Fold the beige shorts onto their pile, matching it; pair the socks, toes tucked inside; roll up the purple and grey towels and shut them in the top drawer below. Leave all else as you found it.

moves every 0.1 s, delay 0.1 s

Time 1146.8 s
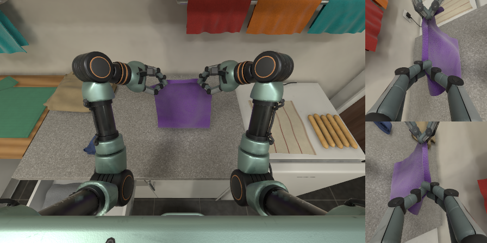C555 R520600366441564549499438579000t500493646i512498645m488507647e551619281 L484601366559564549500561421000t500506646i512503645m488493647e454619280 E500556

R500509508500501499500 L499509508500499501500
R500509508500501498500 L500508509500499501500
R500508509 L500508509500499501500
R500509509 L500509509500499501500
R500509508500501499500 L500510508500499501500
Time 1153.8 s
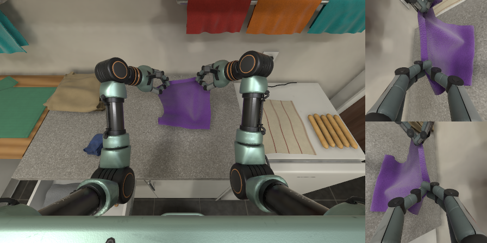C555 R520610380445566551500438579000t500493646i512498645m488507647e551617285 L484615379554566552500561421000t500506646i512503645m488493647e454618281 E500556

R499496495 L499496496
R499495493 L498494492
R498493490 L498492489500501499500
R498491488500499501500 L498490488
R498491487500498502500 L497490488
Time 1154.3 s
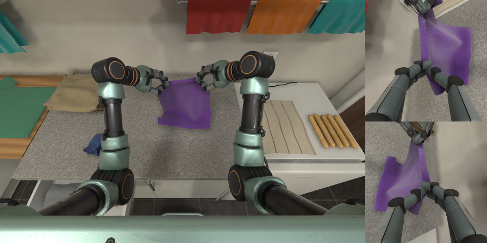C555 R519607376444565551500438579000t500493646i512498645m488507647e549618283 L483612375555566551500561421000t500506646i512503645m488493647e454619280 E500556

R498491488499498502500 L498490489500501499500
R498491488499498502500 L499490489
R498490488499498502500 L498489489500501499500
R499492488500498502500 L497489489
R498491488500498502500 L498489488500501499500
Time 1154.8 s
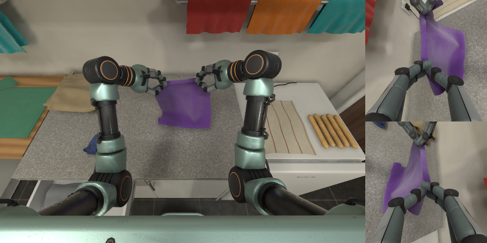C555 R518603371440564549499439579000t500493646i512498645m488507647e550618282 L482607371557565551500561421000t500506646i512503645m488493647e452620279 E500556

R498490489500498501500 L498489488
R498489489500498502500 L498490489500501499500
R498490489500498502500 L498490490500501499500
R499491489499498502500 L498489489500501499500
R498490489 L498489489500501499500
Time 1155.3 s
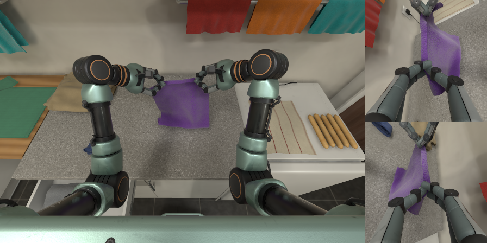C555 R517598365437562546499440580000t500493646i512498645m488507647e550618282 L481602365559564550500562421000t500506646i512503645m488493647e450620279 E500556

R499489489500498501500 L498488489500501499500
R498489488500498502500 L498489489500501499500
R499491491 L498490491500501499500
R499493494 L499493494
R499497499 L499496499
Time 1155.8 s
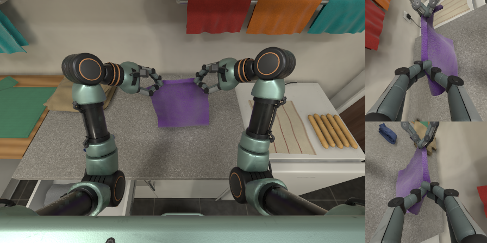C555 R516594361435561545498440580000t500493646i512498645m488507647e550618283 L480598361560563549500561421000t500506646i512503645m488493647e447620280 E500556

R499502505 L500501505500499500500
R500505510500500499500 L501505510500499501500
R501506511500501498500 L501507511
R501507511 L501507511500499501500
R499507510500501499500 L500507510500498501500
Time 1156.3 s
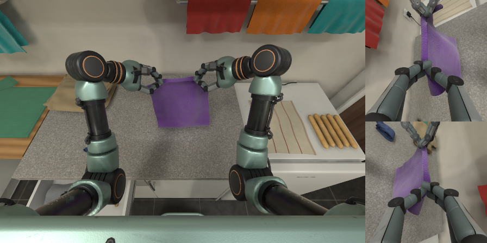C555 R516597366436562545498440580000t500493646i512498645m488507647e550617284 L480600366559564549500561421000t500506646i512503645m488493647e448619281 E500556

R500507510501502499500 L500507510
R500507509501502498500 L500508510501499502500
R500508509 L500508509
R500509509500501499500 L500509509
R500510509500501499500 L500509509500499501500
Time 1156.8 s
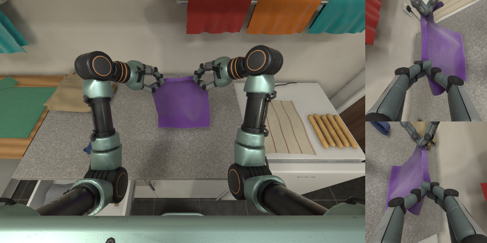C555 R516602372439564547498440580000t500493646i512498645m488507647e549617285 L480605372557565551500562421000t500506646i512503645m488493647e449619282 E500556

R500510508500501499500 L500510508
R500509508501501499500 L501509508500499501500
R500510507 L500510507
R500510507500501499500 L500510507
R500511507500501499500 L500511507501499501500
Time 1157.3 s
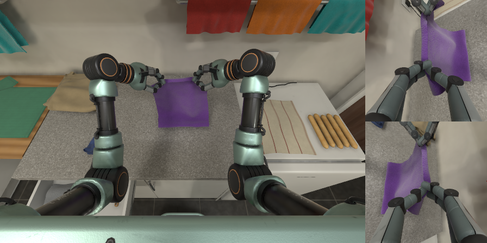C555 R516608376440565548498440580000t500493646i512498645m488507647e549617284 L480611376555566551500561421000t500506646i512503645m488493647e450619282 E500556

R500509506501501499500 L500510506
R500507504500501499500 L500507504
R500503502 L500503502
hold
L500499499
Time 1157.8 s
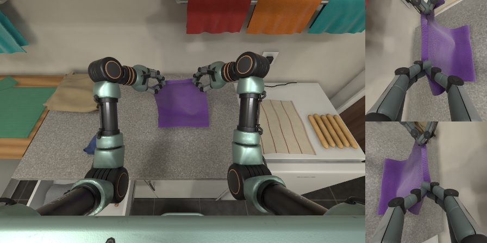C555 R516611379442565548499440580000t500493646i512498645m488507647e549617284 L480614379554566552500562421000t500506646i512503645m488493647e450619282 E500556

hold
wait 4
R501502501 L500502501
R501506504501501499500 L501505503
R500509507 L501508506
R499511509501501499500 L500510508501499501500
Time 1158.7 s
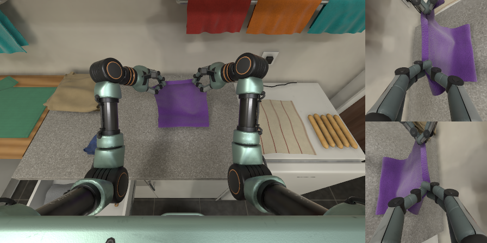C555 R516614381443566549499439579000t500493646i512498645m488508647e549617284 L480617381554566552500562421000t500506646i512503645m488493647e450619282 E500556

R500512510501501499500 L499511509
R500513510502501499500 L500512509
R501513509502502499500 L500512509
R500513509501502498500 L500512509501499501500
R500512509501502498500 L500511509
